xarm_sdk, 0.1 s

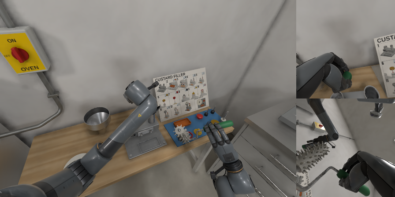R 510 -170 228, 92 35 15, -30 43 85, 19, tips 17 25 123, 25 60 125, 6 60 125, -14 60 121. L 607 175 233, 30 -16 -94, -61 -79 -6, 22, tips 17 -27 123, 25 -67 124, 6 -66 124, -14 -43 56. Base. Camera 134 18 670, 75 16 -64, 21 -98 0
right.set_servo_cartesian([510.2, -169.9, 227.6, 80.2, 30.0, 105.8])
right.set_gripper_position(168)
right.move_thumb(17.0, 24.7, 123.5)
right.move_index(24.7, 60.4, 124.7)
right.move_middle(5.6, 60.0, 125.0)
right.move_ring(-13.8, 60.2, 121.0)
left.set_servo_cartesian([607.4, 175.5, 233.2, -176.5, -19.6, -38.6])
left.set_gripper_position(198)
left.move_thumb(16.9, -27.5, 123.3)
left.move_index(25.3, -66.6, 124.3)
left.move_middle(5.6, -66.1, 124.1)
left.move_ring(-13.6, -43.2, 56.3)
base.move(0.0, 0.0, 0.0)

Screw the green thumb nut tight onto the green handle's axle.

right.set_servo_cartesian([509.8, -169.7, 228.3, 80.2, 29.8, 105.8])
right.set_gripper_position(39)
right.move_thumb(21.6, 58.6, 110.5)
right.move_index(23.7, 43.4, 118.4)
right.move_middle(5.6, 50.8, 121.4)
right.move_ring(-14.7, 55.0, 119.0)
left.set_servo_cartesian([577.0, 137.3, 252.3, -175.4, -22.7, -47.5])
left.set_gripper_position(67)
left.move_thumb(18.0, -39.3, 120.5)
left.move_index(25.3, -59.9, 122.6)
left.move_middle(5.6, -61.5, 122.5)
left.move_ring(-13.4, -42.8, 56.6)
